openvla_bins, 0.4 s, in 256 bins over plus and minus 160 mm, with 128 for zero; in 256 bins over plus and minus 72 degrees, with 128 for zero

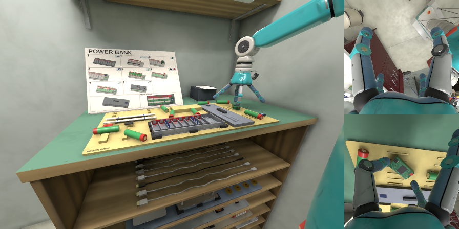R 291 -59 537, 0 94 35, -36 33 -87, 62, tips 0 -38 123, 96 0 108, 0 38 123, -97 0 108. L -421 -222 -140, 0 94 35, 75 -23 62, 126, tips 0 73 123, 73 0 123, 0 -73 123, -73 0 123. Base. Head -41 21. Camera 174, 0 -94 -35

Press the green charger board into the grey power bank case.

128 134 131 128 128 128 125 128 128 128 128 128 128 128 128 128 128 128 128 128 128 128 128 128 128 255 128 128 128 128 128 128 128 128 128 128 128 128 128 128 128 128 128
